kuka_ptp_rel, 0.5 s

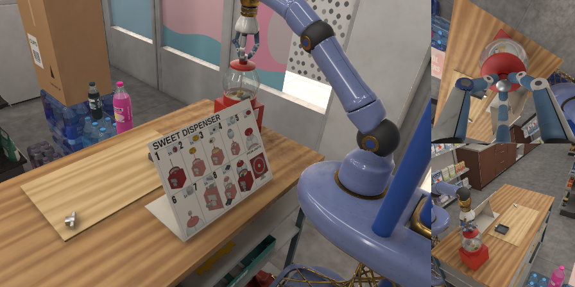R joints 3 44 -18 35 13 100 170, 627 -89 339, 2 -1 -100, -100 6 -2, 22, tips 0 -17 145, 17 9 147, -18 11 147. Torso joints 574. Base. Camera -113 915 766, 54 -63 -56, -74 -67 5

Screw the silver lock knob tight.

PTP_REL {A1 0.74, A2 0.00, A3 2.02, A4 -0.76, A5 -1.40, A6 0.32, A7 -13.49}
GRIP(25.4)
SET_thumb({thumb_x 0.0, thumb_y -10.6, thumb_z 4.0})
SET_index({index_x 15.7, index_y 5.8, index_z 7.1})
SET_middle({middle_x -16.2, middle_y 8.3, middle_z 7.5})
